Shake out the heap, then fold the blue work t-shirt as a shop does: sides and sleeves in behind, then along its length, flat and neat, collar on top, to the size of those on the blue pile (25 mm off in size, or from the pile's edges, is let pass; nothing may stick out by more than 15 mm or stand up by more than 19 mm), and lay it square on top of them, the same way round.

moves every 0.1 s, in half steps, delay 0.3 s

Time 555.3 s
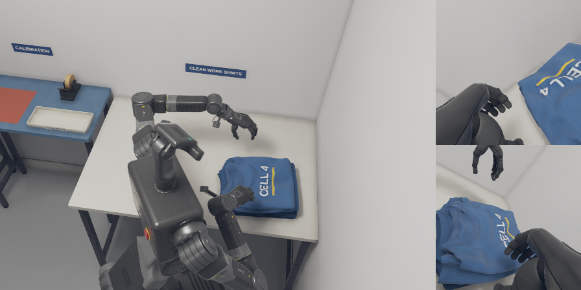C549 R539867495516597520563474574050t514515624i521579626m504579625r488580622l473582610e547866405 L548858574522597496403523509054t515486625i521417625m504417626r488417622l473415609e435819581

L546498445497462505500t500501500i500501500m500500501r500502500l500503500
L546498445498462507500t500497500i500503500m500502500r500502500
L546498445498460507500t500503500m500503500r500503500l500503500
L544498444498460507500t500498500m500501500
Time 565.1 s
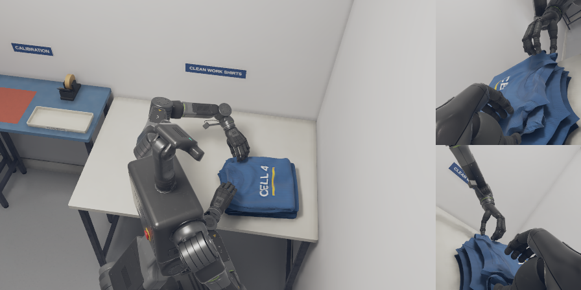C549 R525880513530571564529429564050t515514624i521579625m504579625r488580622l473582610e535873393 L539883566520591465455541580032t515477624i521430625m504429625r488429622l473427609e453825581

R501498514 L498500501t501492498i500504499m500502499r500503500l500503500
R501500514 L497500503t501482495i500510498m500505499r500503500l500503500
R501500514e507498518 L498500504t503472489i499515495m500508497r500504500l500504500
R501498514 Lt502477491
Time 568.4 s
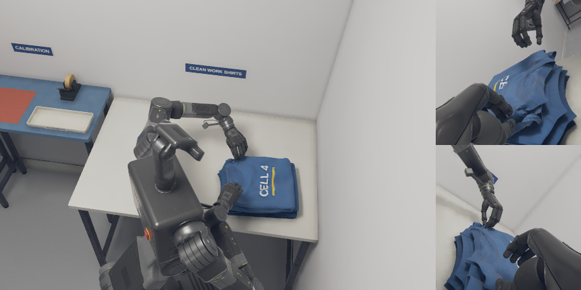C549 R530872505521586546536450579035t515522624i521572625m504572625r488572622l473574610e546867396 L539884567520591465455541580000t516454621i521441626m504444625r488449622l473446609e453826581

R502530493500496500500t500501500i500500501m500500501r500498500e503496482
R504530492t501507499i500496500m500498500r500497500l500498500
R505530493500496500500t500500501i500498500r500498500
R503528495t500503500i500496499
R503520503t501509498i500493498m500496499
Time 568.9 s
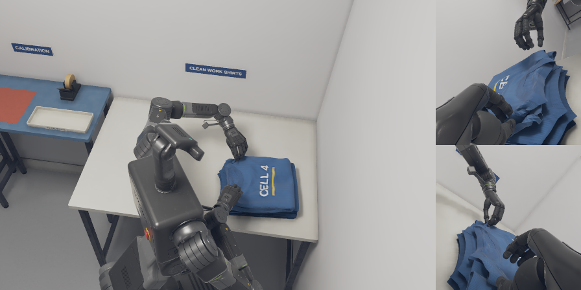C549 R530874505521586546535450579031t515525624i521571625m504571625r488571622l473573610e546867394 L539884567520591465455541580000t516454621i521441626m504444625r488449622l473446609e453826581

R504508512t500498500i500501500m500499500
R507500518i500502501
R508498519
R507498518
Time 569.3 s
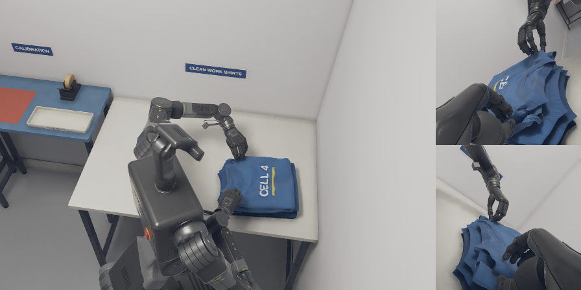C549 R530881504520587546533450580023t515529624i521566625m504569625r488569622l472572610e546866391 L539884567520591465455541580000t516454621i521441626m504444625r488449622l473446609e453826581

R504498515t500502500i500498500m500498500r500498500l500497500
R503500507t500504499i500497499m500499500r500494500l500493500
R500500500t500501500i500497500m500498500r500498500l500498500
R498500494i500499500m500500501r500496500l500496500
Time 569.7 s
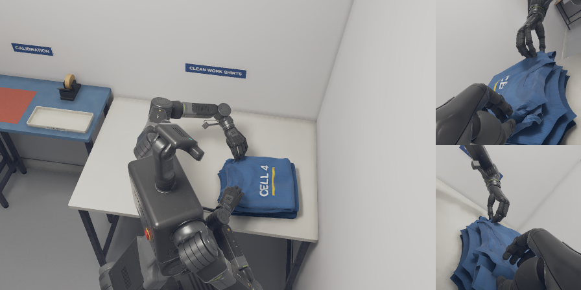C549 R531881508520586546533450580028t515525624i521568626m504569625r488569622l472571610e546867395 L539884567520591465455541580000t516454621i521441626m504444625r488449622l473446609e453826581

R497500493t501511497i500494498m500497499r500497500l500497500
R497502493t502523493i499488496m500494498r500496500l500496500
R498502494t503528489i499485495m500492497
R498502494t502520492m500494498r500498500l500498500
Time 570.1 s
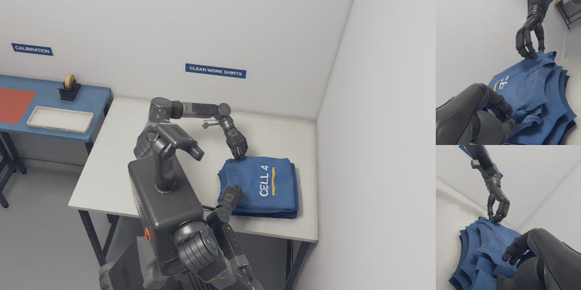C549 R532881509520586546533450580024t515527624i521565625m504567625r488565622l472567610e546867395 L539884567520591465455541580000t516454621i521441626m504444625r488449622l473446609e453826581

R499500493i500489497m500495499r500497500l500497500
Rt502515494i500488496
R501498494t502516493i500486496m501495499r500497500l500497500
R499500496t502517492i499485495m501494498r500496500l500497500
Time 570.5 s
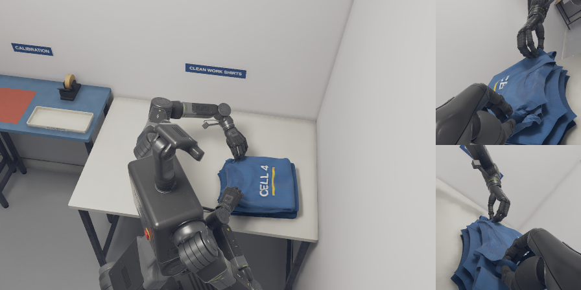C549 R531882508520586546533450580002t516543620i520559623m504561623r488561622l472563610e545867395 L539884567520591465455541580000t516454621i521441626m504444625r488449622l473446609e453826581

R498500494t502518492m500493498
Rr500497499l500498500
Rt502519491i499484494r500497499l500498500
Rt502520491i500483494m501493498
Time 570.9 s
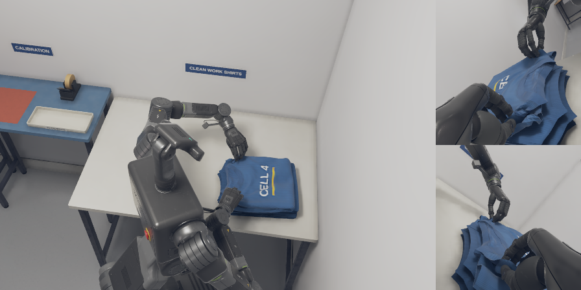C549 R531882508520586546533450580001t516543621i521559625m504560624r488558622l472559610e545867394 L539884567520591465455541580000t516454621i521441626m504444625r488449622l473446609e453826581

Rr500497500l500498500
hold
Rt502521490i498482493m500492497r500497500l500498500
Rt502522490r500497499
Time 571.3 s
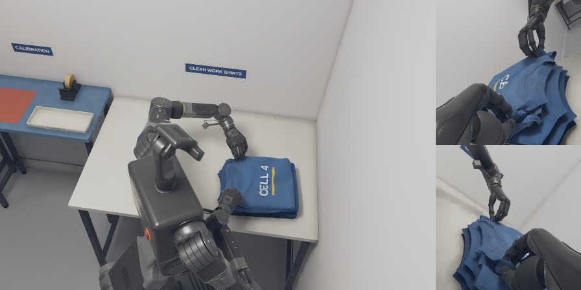C549 R531882507520586546533450580001t516543621i521559625m504558625r487556622l472557610e545867393 L539884567520591465455541580000t516454621i521441626m504444625r488449622l473446609e453826581

hold
Rr500497499
Rt503523489i500481492m501492496l500499500
L500498500
R500494497503498500500 L495494504495500497500
R496492495506496498500 L491488508489500493500
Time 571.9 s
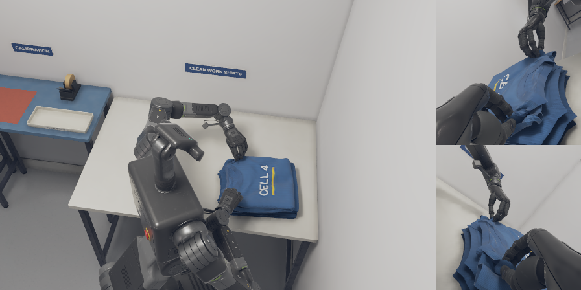C549 R531882507520586546533450580000t516543622i520559626m504558625r487554622l472554610e545867393 L539884567520591465455541580000t516454621i521441626m504444625r488449622l473446609e453826581

R496490495510496497500 L488486510485500491500
R495490494510496497500 L489484512485500491500
R498488494510496497500 L489486512485500491500
R498490494509496498500 L490486510485500491500
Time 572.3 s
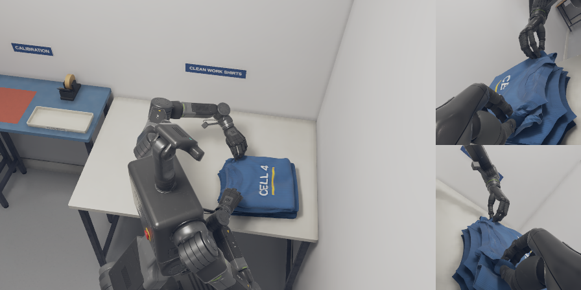C549 R531881507519586547533449580000t517543622i522559626m505558625r487554622l472554610e545867393 L538883567521590463456543579000t516454621i521441626m504444625r488449622l473446609e453826581

R497492497506498498500e502496493 L494490505
Re504498499
hold
R500500497
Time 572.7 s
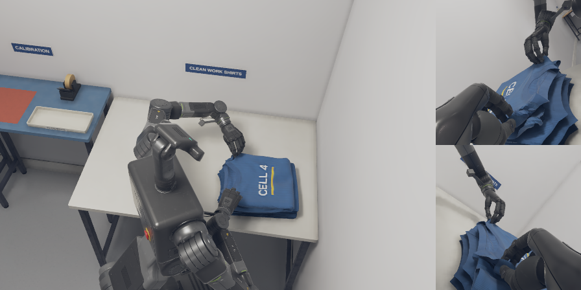C549 R530879507520582554529443577000t517543622i522559626m505558625r487554622l472553610e544867390 L536880570527584453459554573000t516454621i521441626m504444625r488449622l473446609e452828581

hold
hold
hold
hold
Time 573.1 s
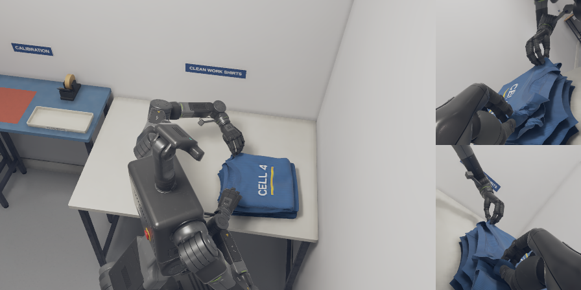C549 R530879507520581555528442576000t517543622i522559626m505558625r487554622l472553610e545867389 L536880570528583452459556572000t516454621i521441626m504444625r488449622l473446609e452828580

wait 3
R496498498503500500500 L494498499497502500500
R490500498 L487500500496504498500
R487500497504498499500 L483500501496504498500e497512497
R487500497 L482500499496504498500i499520492e493514495
R487500497504498499500 L482500499496504498500e493514495
R485502497504498499500 L482500499493504498500e495514494
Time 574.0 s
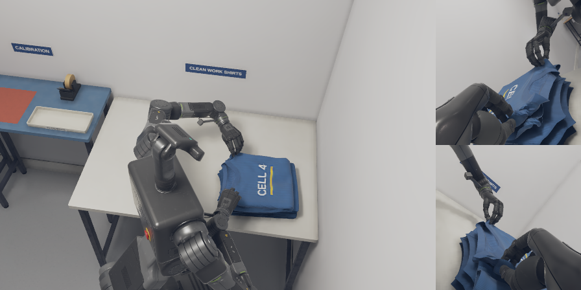C549 R529879507520581555528441576000t517543622i522559626m505558625r487554622l472553610e544867389 L535880570527582450460557572000t516454621i521441626m504444625r488449622l473446609e452828580

R485502497504498499500 L483500501t502479490l500501500
R487502497504498499500 L484500500496504498500
R487500497 L484498500496504498500
R487500497503498497500 L483498498495504497500i499521492m501508496e495514494
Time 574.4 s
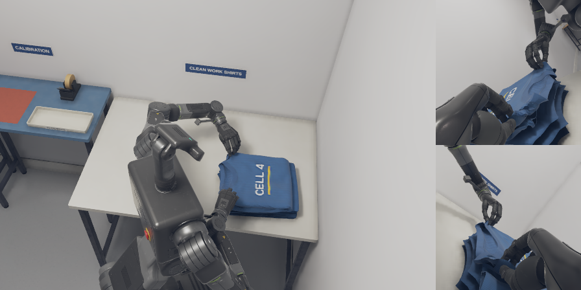C549 R526880507520579558527439574000t517543622i522559626m505558625r487554622l472553610e542868388 L531880570527580446463560571000t516454621i521441626m504444625r488449622l473446609e450831579

R487500497503498497500 L483500501495504497500t502479489r500501500e494516492
R487500497504500499500 L482502499496504498500m501509496e495516494
R493500498503500500500 L490500500497502500500l500501500
L496498498
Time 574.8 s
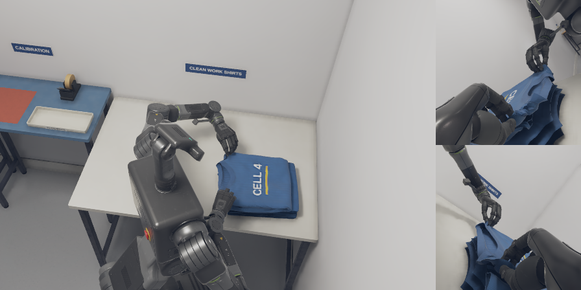C549 R524880506520578560525437574000t517543622i522559626m505558625r487554622l472553610e540869387 L528880570527578444465562570000t517454621i521440626m504443625r488449622l473447609e450832579

Lt501478489
hold
hold
Li497521491m500509496
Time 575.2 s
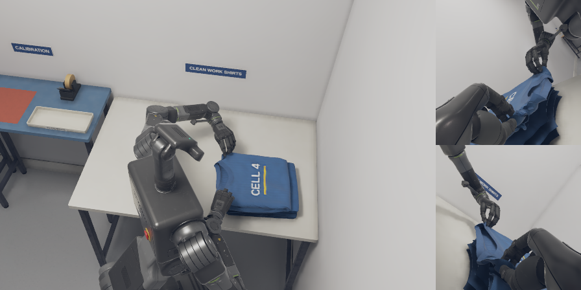C549 R522880506520577561525436573000t517543622i522559626m505558625r487554622l472553610e539870387 L526881571527577442467564569000t518454622i523441627m504444625r488449622l473448609e449834578

Lr500501499
hold
Li497522491
hold
Lt501477488
Lm501509496r500501500l500501500
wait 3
R500500497502500499500
R502506499506502498500 L502504499495496497500
R502512499512504496500 L499510498491492495500
R502516499513506494500 L499516498487490493500e497530484
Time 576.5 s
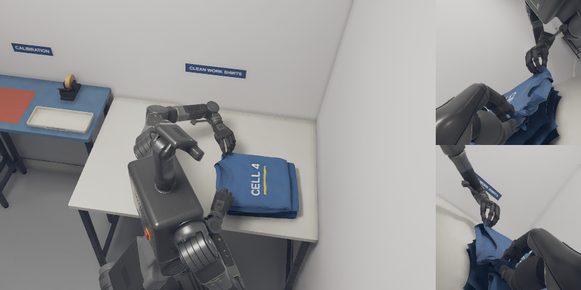C549 R522880506520577561525436573000t517543622i522559626m505558625r487554622l472553610e539870387 L526881571527577442467564569000t518455622i524442627m504445626r488451621l473449609e449834578

R497514497513506494500 L499514498487490493500e499532483
R499510498510504497500 L500510497
hold
hold
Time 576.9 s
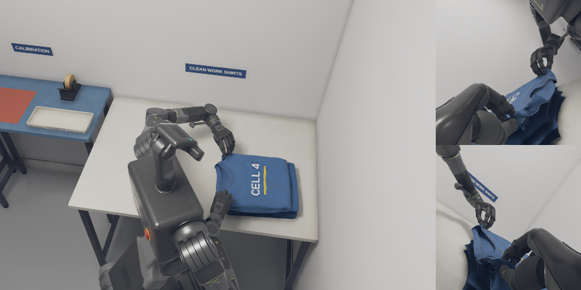C549 R522882507524572565524430567000t517543622i522559626m505558625r487554622l472553610e534872385 L526883571533572438466570563000t518455622i524442627m504445626r488451621l473449609e448836577

hold
hold
hold
R502496499 L502496496t501477488
Rt500515493i498485494m500494497r501500499l500502500 Lt500484493i496516494m500506497r500498500l499498501
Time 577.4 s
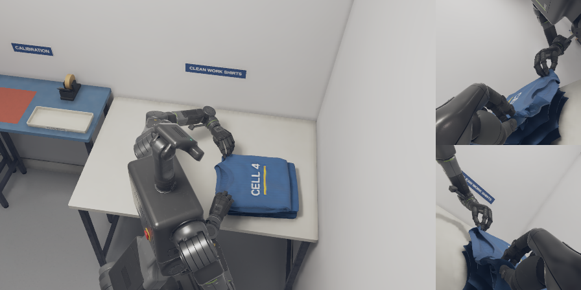C549 R522883507525569568525428565000t517543622i522559626m505558625r487554622l472553610e531873383 L526884570535570437466572561000t518455622i524442627m504445626r488451621l473449609e448839575

R501494502t499501499i498494498m499499499r501504499l500505500 L503494495499498498500t498500499i497506497m500500498r500492500l499494501e495510494
R503494503t498492502i499500499m499502500r501506499l500509500 L503494495t497508502i497502499m500498500l500493500e497514493
R503492503t498487502i500505499m500506500r500509500l500506499 L505494493t498515503i498495499m500492500r500493500l500489500e497514493
R504494502499500498500t498489503i500504500m500504501r500505500l500505500 L503494495t499511502i499497499m500496500r500496500l500494500e499508496
R504494502t499490501i500507500m500506500r500507500l500508500 L505494496t500510501i500493500m500493500r500492500l500493500
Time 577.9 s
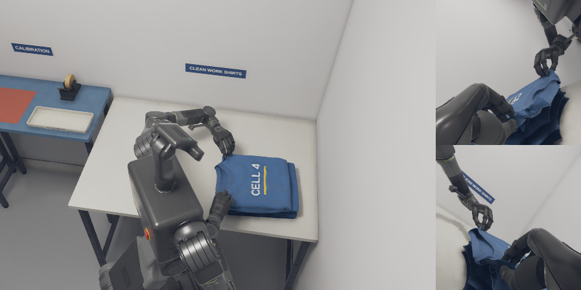C549 R522883507525569567525428565002t516542622i521559626m504558625r487556622l472557610e531873384 L526883570536569437466572560000t516456622i522442626m504444625r488446621l472445610e448839575

R504494502t500497500i500503500m500502500r500503500l500505500 L505494496t500502500i500499500m500499500r500496500l500498500
R501494502t501495500i500506501m500506500r500506500l500507500 L503494495t500505500i500494500m500494500r500492500l500493500
R503494500t501499500i500502500m500502500r500502500l500502500 L503494495t500501500i500498500m500498500r500498500l500497500
R503494500t500494500i500506500m500506500r500506500l500506500 L502494496t500507500i500493500m500493500r500493500l500493500
